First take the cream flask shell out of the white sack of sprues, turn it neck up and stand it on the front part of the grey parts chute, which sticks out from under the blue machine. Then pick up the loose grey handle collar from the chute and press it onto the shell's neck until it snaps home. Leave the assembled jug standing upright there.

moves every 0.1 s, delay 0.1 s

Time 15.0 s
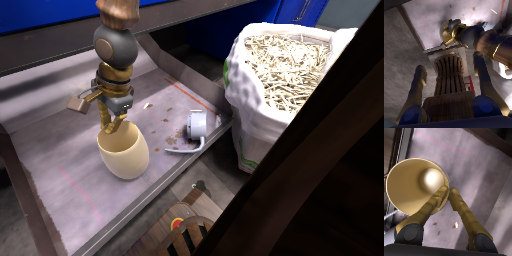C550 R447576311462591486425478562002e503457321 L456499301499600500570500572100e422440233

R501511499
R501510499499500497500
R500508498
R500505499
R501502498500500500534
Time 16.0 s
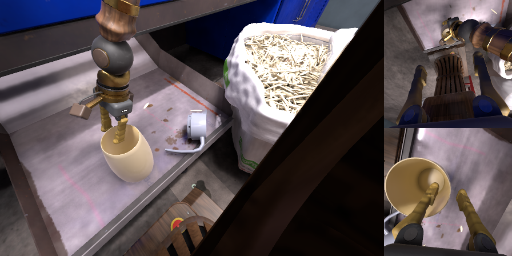C550 R447582311469593483423486563040e503463321 L456499301499600500570500572100e422440233

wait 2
R501495499
R502490499
R503481499
R505473499
R508467500
R513467501501499499500
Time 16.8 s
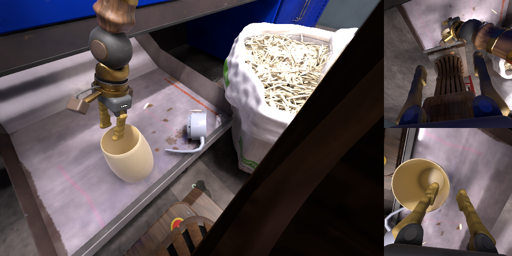C550 R448577311469593483424486563040e504459322 L456499301499600500570500572100e422440233

R526476505504496496500
R539489509508493493504
R552505513510489491500
R559518514512487490500
R562528515513485489500
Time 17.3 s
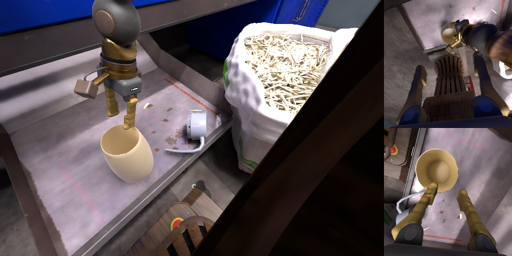C550 R459569314475596488419486557044e505446320 L456499301499600500570500572100e422440233

R562533514513484488500
R562537513513483488500
R561539512512483488500
R561541508511482488500
R560540506510482488500
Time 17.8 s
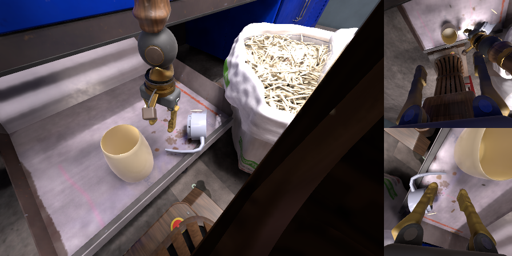C550 R483583321491600501407492536044e495452312 L456499301499600500570500572100e422440233

R559538503510482489500
R556534501509482490500e483555471
R546527499507486492500
R533519498505490494500
R519510498e502518499
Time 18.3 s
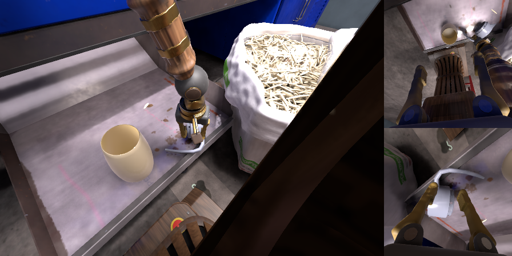C550 R506598323504599513401503512044e485472298 L456499301499600500570500572100e422439233

hold
R504501499
hold
hold
hold
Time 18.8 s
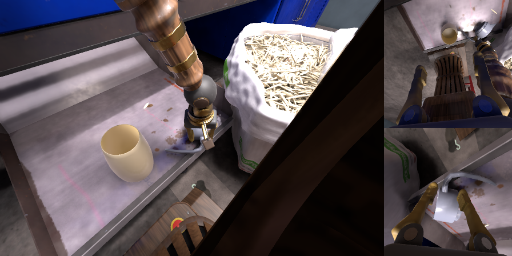C550 R510605326507599516400506508044e484480299 L455503304499600500570500572100e422444236

R501503499500499500500
R502507499501499500500
R504515500
R505521501502499499500
R505525502e511526508
R504525503502500500500e513526510
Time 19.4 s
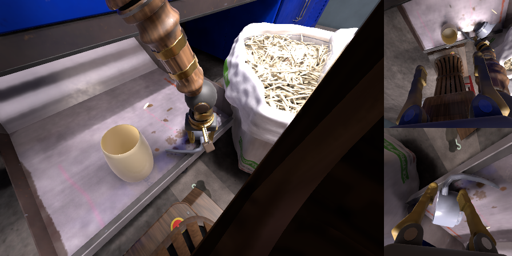C550 R511609326507598517400506507044e485484299 L455503304499600500570500572100e422444236

R503522503
R502518502
R502513501
R502508500
hold
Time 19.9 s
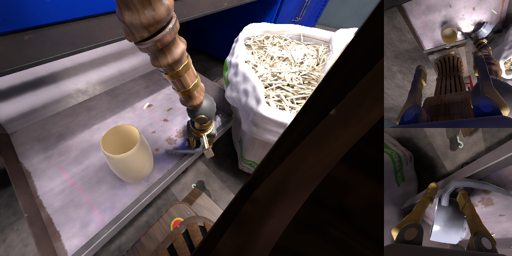C550 R512618328507598518400506507044e488492300 L455503304499600500570500572100e422444236

hold
hold
R501499498500500500460
R500499498500500500460
R500499498500500500460
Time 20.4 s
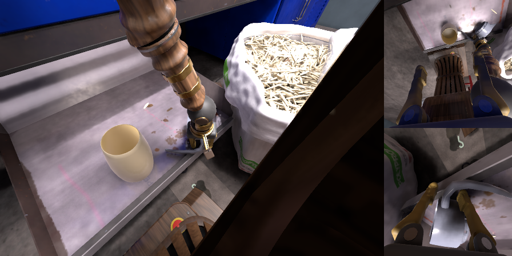C550 R512619328507598518400506507040e488493300 L455503304499600500570500572100e422444236

R500500499500500500468
R501500498
hold
R501499499
R501497499
R501494499
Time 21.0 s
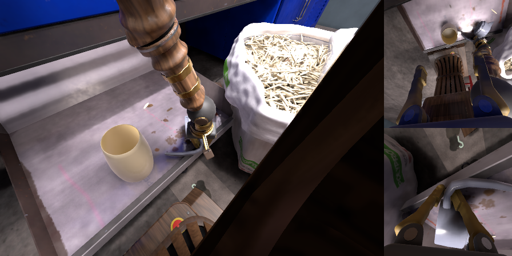C550 R512619328507598518400506507015e488493300 L455503304499600500570500572100e422444236

R501485498
R501477498
R500468499
R500464499
R501468499
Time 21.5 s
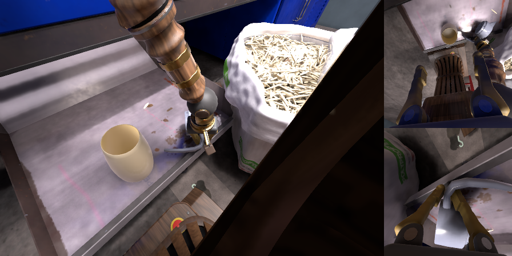C550 R512611328507598519400506507015e486488300 L455503304499600500570500572100e422444236

R501477498
R501487498
hold
hold
hold
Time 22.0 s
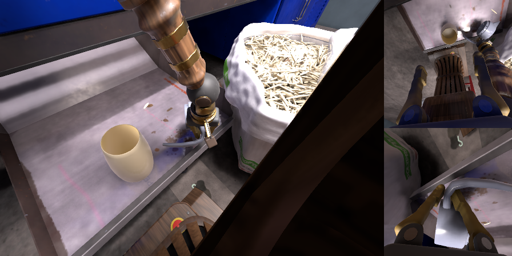C550 R512604328507598518400506507015e484480300 L455503304499600500570500572100e422444236

hold
R501499498499501501500 L501500498500500500478
R500498497498503503500 L501502499
R499497496496506507500 L501504499500501500500
R498497494494510511500 L501507499
R497496493493513514500 L501508499501502501500
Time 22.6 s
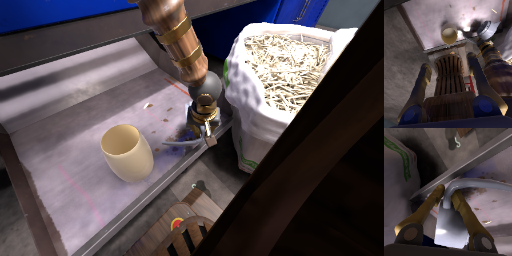C550 R512603327504599515401502511015e485479302 L455504304500600500570500571078e422444236

R496494493491515516500 L501510499501503501500
R496493492490515517500 L501510499
R496492492489516517500 L501511499500503501500
R495491492489516517500 L502511500
R494489493488516516500 L502511500500503500500
